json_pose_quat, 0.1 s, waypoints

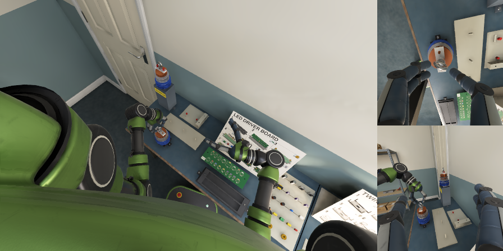R 418 -12 398, 53 85 0, 85 -53 0, 126, tips 0 -75 146, 12 74 147, -12 74 147. L 426 327 206, 0 0 -100, 82 -57 0, 36, tips 0 27 145, 12 -26 147, -12 -26 147. Camera 92 22 1025, 43 15 -89, 33 -94 0
{"right": {"position": [0.418, -0.012, 0.398], "rotation": [0.343, -0.618, -0.343, -0.619], "gripper": 0.126, "thumb": [0.000, -0.075, 0.146], "index": [0.012, 0.074, 0.147], "middle": [-0.012, 0.074, 0.147]}, "left": {"position": [0.426, 0.327, 0.206], "rotation": [0.001, -0.886, -0.463, -0.001], "gripper": 0.036, "thumb": [0.000, 0.027, 0.145], "index": [0.012, -0.026, 0.147], "middle": [-0.012, -0.026, 0.147]}}

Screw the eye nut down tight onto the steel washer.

{"right": {"position": [0.418, -0.012, 0.397], "rotation": [0.343, -0.617, -0.342, -0.620]}, "left": {"position": [0.426, 0.327, 0.182], "rotation": [0.000, -0.841, -0.541, -0.005], "thumb": [0.000, 0.027, 0.146]}}
